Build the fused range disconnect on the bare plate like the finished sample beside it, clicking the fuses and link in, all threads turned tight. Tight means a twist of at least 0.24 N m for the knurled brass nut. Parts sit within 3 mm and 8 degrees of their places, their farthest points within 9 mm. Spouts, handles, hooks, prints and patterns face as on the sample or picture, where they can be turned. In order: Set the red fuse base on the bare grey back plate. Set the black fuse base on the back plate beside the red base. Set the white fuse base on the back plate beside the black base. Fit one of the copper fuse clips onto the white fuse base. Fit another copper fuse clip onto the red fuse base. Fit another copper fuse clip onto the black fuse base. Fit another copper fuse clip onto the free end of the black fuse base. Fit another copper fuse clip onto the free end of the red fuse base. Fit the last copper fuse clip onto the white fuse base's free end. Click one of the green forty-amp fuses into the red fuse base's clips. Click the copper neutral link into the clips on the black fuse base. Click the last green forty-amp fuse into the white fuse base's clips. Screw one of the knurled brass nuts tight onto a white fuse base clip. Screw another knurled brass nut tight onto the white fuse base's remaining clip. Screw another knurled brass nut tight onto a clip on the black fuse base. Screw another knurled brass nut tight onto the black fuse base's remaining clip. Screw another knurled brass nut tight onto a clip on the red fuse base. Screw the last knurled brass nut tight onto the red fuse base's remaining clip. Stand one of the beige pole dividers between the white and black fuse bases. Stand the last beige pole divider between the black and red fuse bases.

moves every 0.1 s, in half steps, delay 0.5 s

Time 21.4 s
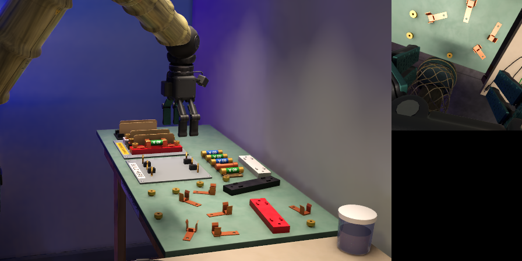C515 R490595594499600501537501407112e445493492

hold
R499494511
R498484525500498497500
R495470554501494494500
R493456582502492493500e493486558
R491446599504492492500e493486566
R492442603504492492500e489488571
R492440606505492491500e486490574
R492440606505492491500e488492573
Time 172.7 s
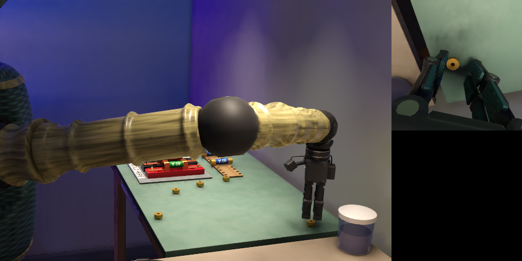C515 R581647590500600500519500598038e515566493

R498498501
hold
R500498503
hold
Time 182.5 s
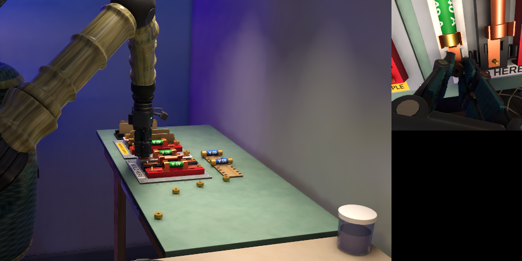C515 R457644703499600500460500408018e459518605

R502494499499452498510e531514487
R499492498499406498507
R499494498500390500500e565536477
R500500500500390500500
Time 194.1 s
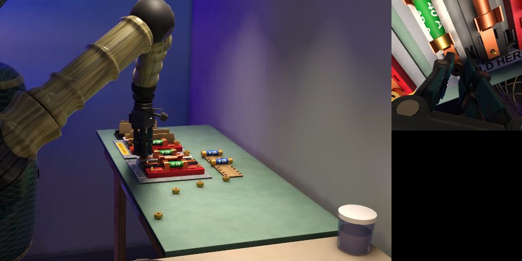C515 R457643703499600500432500426018e468523602

R500500500499380498500e563550482
R498500501498386501500
R500502500498388501500e550550485
R502502499500390500500
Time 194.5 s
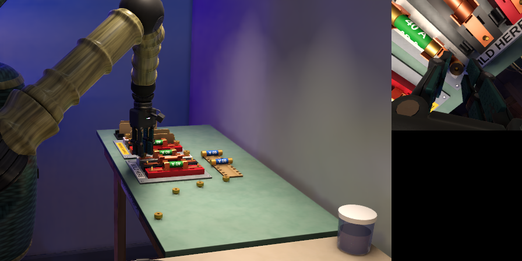C515 R457643703500600500455500411026e468524602

R500500500500392500500e539546488
R500498500499392498500e536548490
R500500500497392500500
R500502500498392501500e529542491
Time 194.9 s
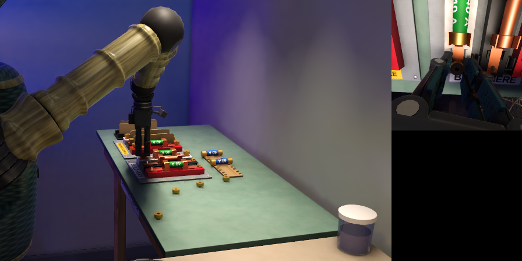C515 R457643704500600500529500404026e480534598

R498500501500392500500e529544491
R500500500500394500500
R500500500497396500500e519538497
R497500500497396500500
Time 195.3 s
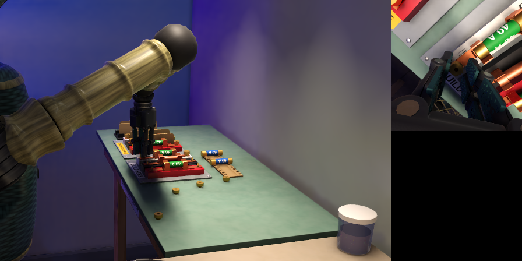C515 R457643704500600500594500466026e488544596

R500502500500396500500e517536496
R500500500500398500500
R500500500498398501500e515534496
R498500501498396501500
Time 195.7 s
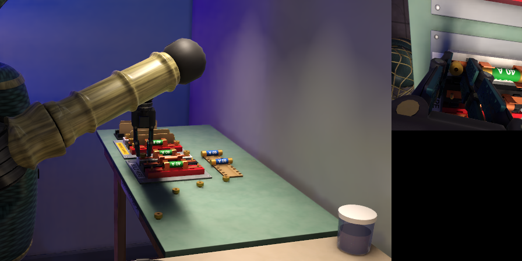C515 R457643704500600500590500543026e493552594

R500502500500396500500e513532497
R499500498500398500500
R499500498498396501500e509528498
R500500500500396500500e509528498
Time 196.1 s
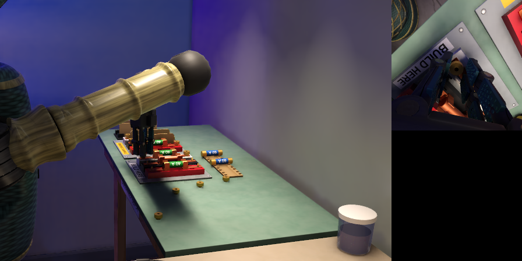C515 R457643704500600500534500594026e497560594

R498502501500398500500e509528498
R500498500500398500500e506522501
R499500498498404501500e506524501
R500500500500440500500
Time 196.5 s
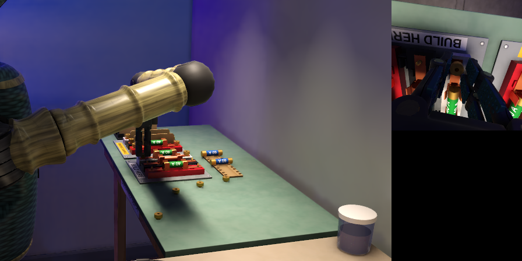C515 R457643703500600500466500594026e499566593

R500500500500478500500
hold
hold
hold
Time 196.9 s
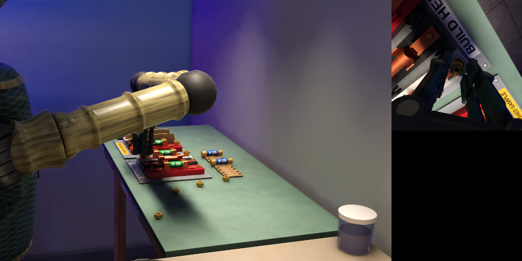C515 R457643703500600500408500540026e500571593

hold
R500500500502544499474e499490498
R501500502502586499500e496482501
R500500500500602500500
R500498500500604500500e493476501
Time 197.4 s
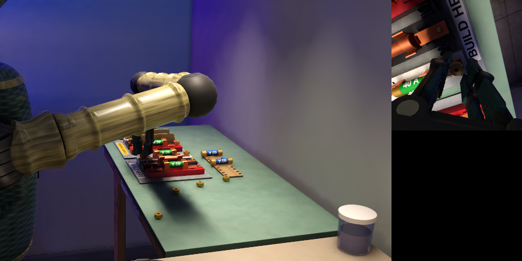C515 R457643703500600500407500537026e500572593

R500498500500604500500
R500498500502604499500e491476502
R500498500502604499500
R500498500502602499500e490472503
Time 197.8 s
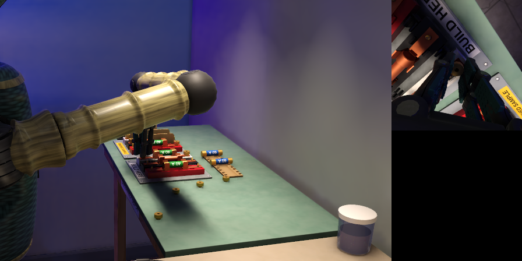C515 R457643703500600500437500577018e500568593

R500498500502604499500e490472503
R500498500502604499500
R500498500500602497500e485468504
R500498500500602497500
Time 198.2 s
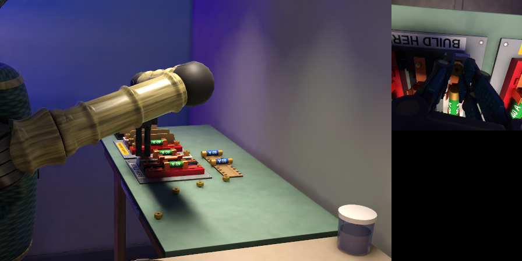C515 R457643703499600500510500600018e498563593

R500498500502604499500e483462504
R500498500500604497500e481464505
R500498500500606497500
R500498500500608497500e472456507
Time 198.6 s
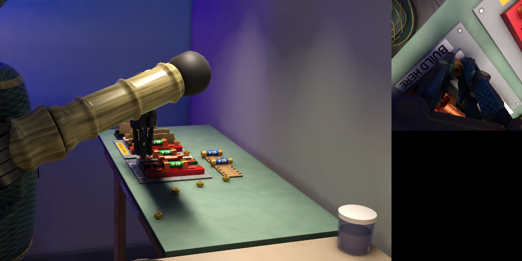C515 R457643703499600500583501556018e495557594

R500498500500608497500
R500498500500608497500e469454510
R500498500500608497500
R500498500500608497500e461452512
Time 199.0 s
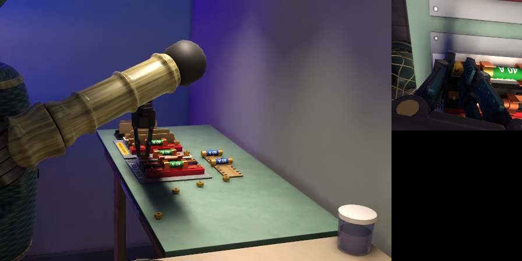C515 R457643703499600500598501480018e491549595

R500498500500610497500e459454513
R500498500500612497500
R500498500500612497500e447448518
R500498500500614497500
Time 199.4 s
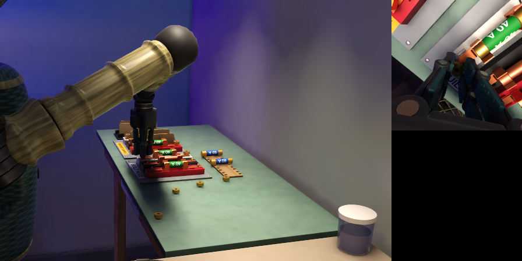C515 R457643703499600500553501415018e485540597

R500498500500614497500e439452520
R500498500500616497500
R500498500500572497510
R500496500500482497508e510506497
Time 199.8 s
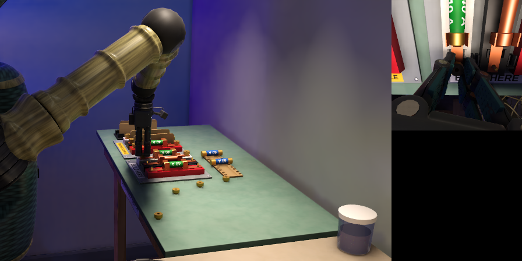C515 R457643703499600500471500404018e476530599

R500496500499410498500
R504500499499386498500e558546483
R500500500499384498500
R498500501498386501500e552550485
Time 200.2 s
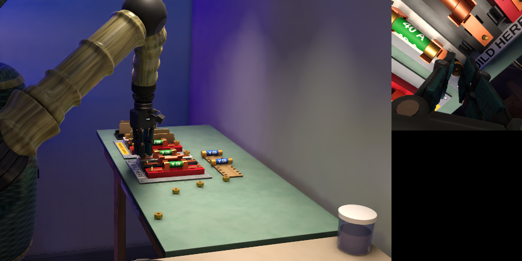C515 R457644703499600500420500440018e464521603

R498500501498388501500e551552486
R502502499500390500500e547550487
R500500500500390500500
R498500501497392500500e532546492
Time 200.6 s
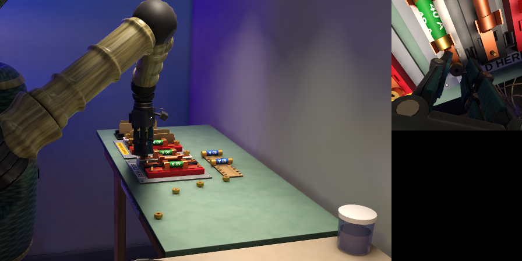C515 R457643703500600500483500401026e476529599

R498500501497392500500
R500502500498394501500e528544493
R499500498500394500500e528542490
R499500498500394500500
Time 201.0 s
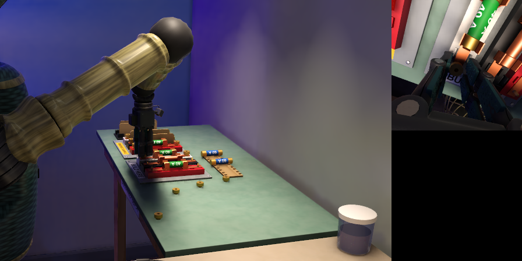C515 R457643703500600500562500421026e485540597

R500500500500394500500e520536496
R500500500498394501500e520540496
R500502500498394501500e516536497
R500502500500394500500e513534500
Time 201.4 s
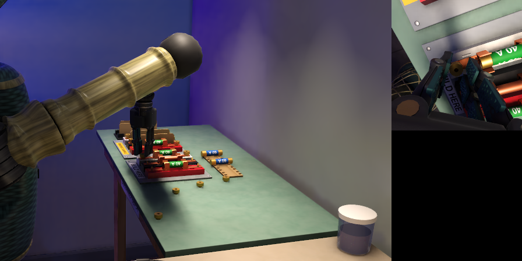C515 R457643703500600500600500491026e492549595

R498500501500394500500e513532497
R499502498500408500500
R500502500500448500500e506516501
hold
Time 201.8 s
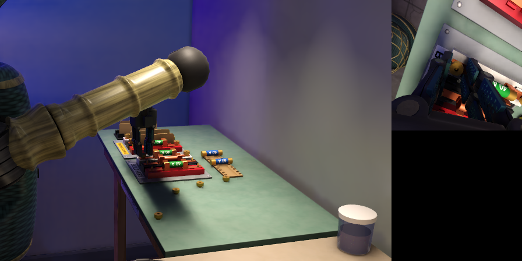C515 R457643704500600500569500573026e496557594

R498500501500498500500
hold
hold
hold
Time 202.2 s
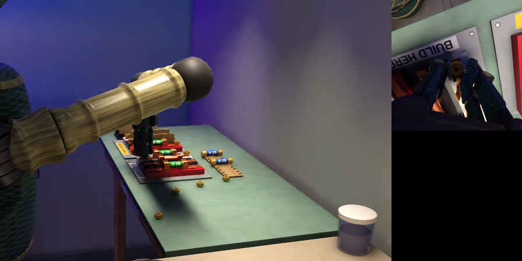C515 R457643703500600500523500597026e498562593

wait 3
R497500500500544500474e494488502
R499500498500588500500e490476503
R499498498502602499500e488470502
R500498500502604499500
R500498500500604500500e484466506
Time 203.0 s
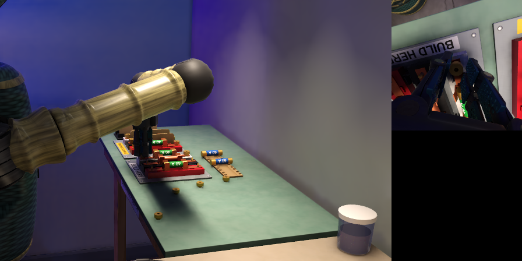C515 R457643704500600500522500597026e498563593

R500498500500604500500e484468506
R500498500500604500500e481464505
R500498500502604499500e480462504
R500498500502606499500
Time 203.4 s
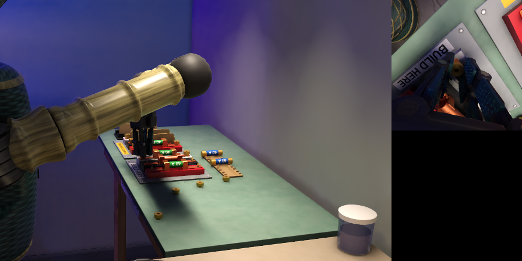C515 R457643703500600500581500559019e495556594

R500498500500608500500e472458507
R500498500500610500500e472460507
R500498500502608499500e471458509
R497498500502608499500
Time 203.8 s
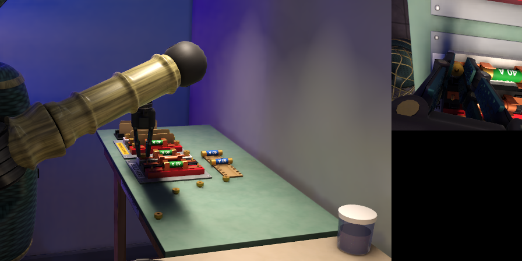C515 R457643703500600500599500485019e491549595

R497498500502610499500e461454512
R497498500502610499500
R497498500502610499500e453452513
R500500500500482500500
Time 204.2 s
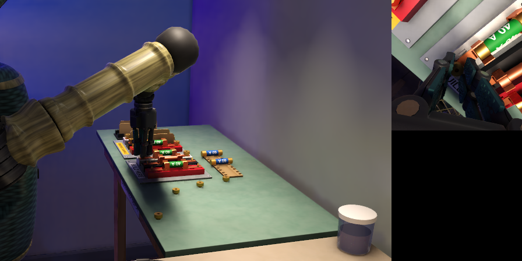C515 R457644703500600500556500417019e485540597

hold
hold
hold
hold
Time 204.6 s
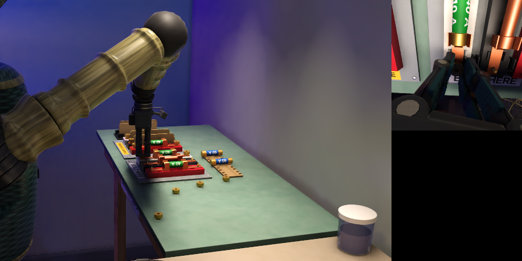C515 R457644703500600500490500401019e476530600

R498500501500496500510
R500496500500496500507
R500480500500494500500e506500492
R501460494500492500510e507490481
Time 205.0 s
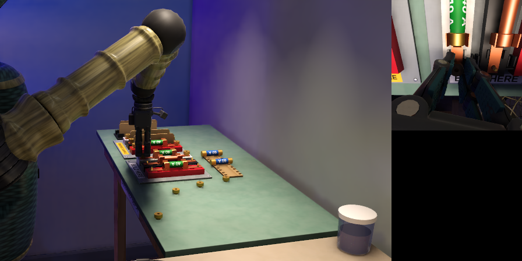C515 R457644703500600500505500400018e479533599

R508452460500480500500e518474453
R516452422500466500500e536468421
R524468394498454501500e550476401
R525488380498444501500e558490392
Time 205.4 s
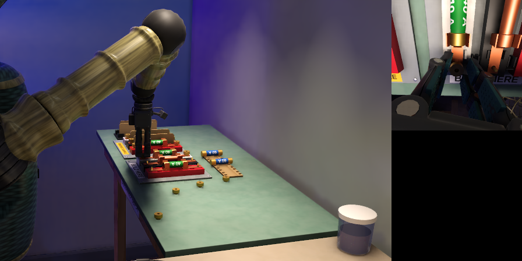C515 R457643704500600500506500400025e479533598

R525500377498438501500e560500388
R526502375498432501500e559508383
R526500375497428500500e555516381
R526500375497426500500e549522378
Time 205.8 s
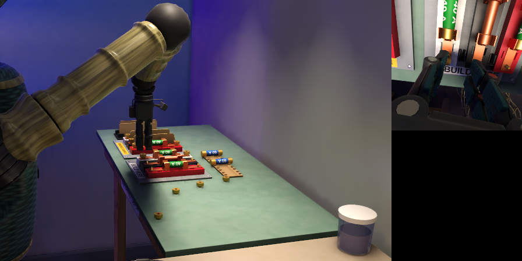C515 R460633689500600500529500404039e486527583

R526502375497424503500e543524373
R526502375497424503500e537528370
R526502372497424500500e532534367
R526502375497424500500e523536366
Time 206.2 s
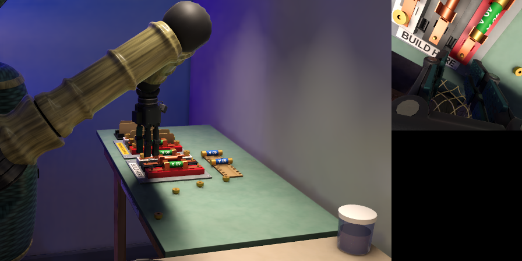C515 R465632662500600501572500430039e499528557

R526502375497428500500e514538361
R524506376498432501500e504540358
R524518379498438501500e498546366
R524530386497444500500e494550377
